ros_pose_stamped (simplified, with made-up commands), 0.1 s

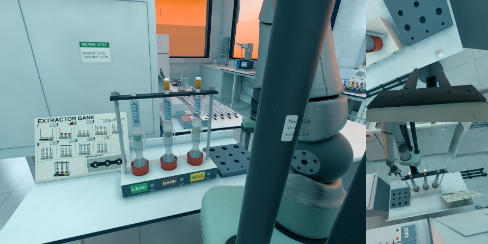R 359 -16 215, 6 0 -100, -6 -100 -1, 44. Base. Camera -281 272 569, 93 0 -36, 0 -100 1
pose: {position: {x: 0.3593, y: -0.0155, z: 0.2146}, orientation: {x: -0.999, y: 0.032, z: -0.029, w: 0.002}}
gripper: {position: 0.0437}
base: {forward: 0.0000, left: 0.0000, turn_left: 0.000}

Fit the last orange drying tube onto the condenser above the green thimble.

pose: {position: {x: 0.3620, y: -0.0468, z: 0.1708}, orientation: {x: -1.000, y: 0.021, z: -0.022, w: 0.000}}
